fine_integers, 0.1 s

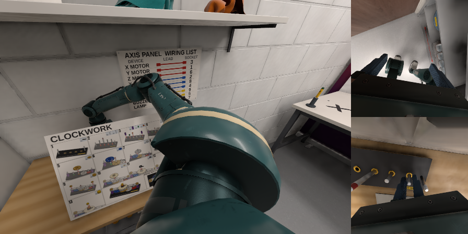R 537 -410 832, 0 0 -100, -49 -87 0, 16. L 292 112 664, 10 -6 -99, 13 -99 7, 110. Base. Head -72 34. Camera 56 -84 1313, 25 -79 -57, -95 -31 0
53658,-40978,83244,-30364,7973,11,1629,29163,11231,66438,30679,2105,1529,11000,0,0,0,-12600,6014

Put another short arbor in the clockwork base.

53664,-40921,83271,-30378,7964,-10,2004,29164,11228,66459,30678,2105,1531,11000,0,-2,0,-12580,6014
